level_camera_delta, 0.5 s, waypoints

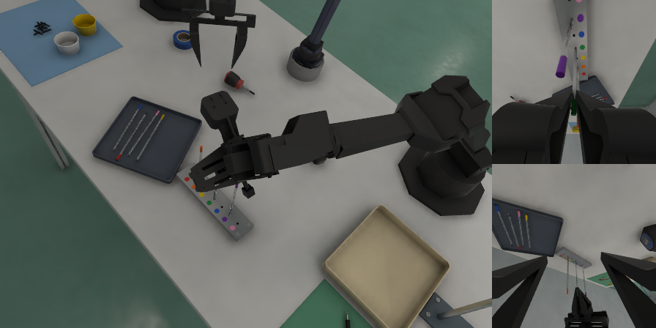R 10 546 603, 3 84 -54, 100 0 6, 66. L 25 571 349, -27 87 41, -84 0 -54, 4. Camera 713, 11 84 53, 99 -14 0

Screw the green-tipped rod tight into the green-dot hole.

R500500500500500500500 L501500500501522501515
